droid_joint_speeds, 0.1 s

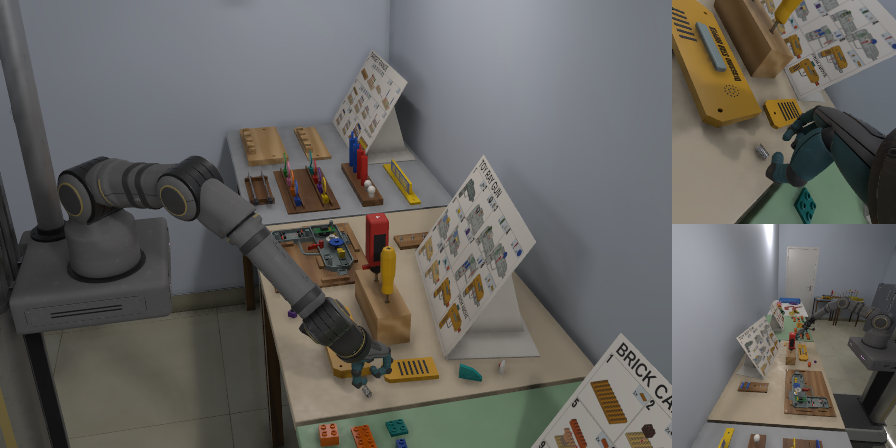R joints 47 68 7 66 45 40 -102, 525 -283 32, 0 0 -100, 92 40 0, 11, tips 14 23 91, 15 56 92, 5 37 63. Torso joints 582. Base. Camera 246 -1281 901, 19 87 -46, 98 -21 -1

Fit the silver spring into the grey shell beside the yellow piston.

[-0.02, -0.07, 0.00, 0.36, 0.48, -0.46, -0.06, 0.86, 0.000, 0.000, 0.000, 0.000, 0.000, 0.000, 0.000, 0.000, 0.000, -0.007, 0.000, 0.000, 0.00]
